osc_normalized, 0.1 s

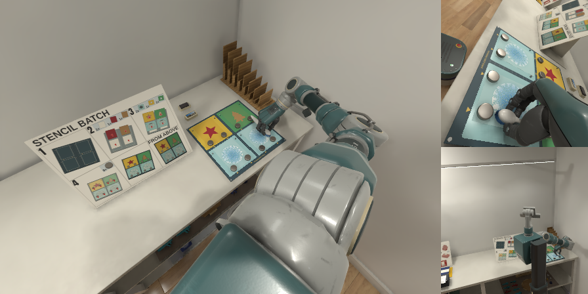R 274 -579 22, 0 -1 -100, 44 90 -1, 14, tips 15 28 125, 25 58 126, 6 56 124, -10 43 56, -22 42 51. Base. Head -49 57. Camera 97 -60 674, 36 -41 -84, -76 -66 0

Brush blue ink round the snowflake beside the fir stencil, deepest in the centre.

[-0.009, 0.030, 0.000, 0.000, 0.000, 0.000, 1.00, 0.001, 0.016, -0.006, -0.004, -0.010, -0.004, 0.000, 0.000, 0.000, 0.000, 0.000, 0.000, 0.000, 0.000, 0.000, 0.000, 0.000, 0.000, 0.000, 0.000]
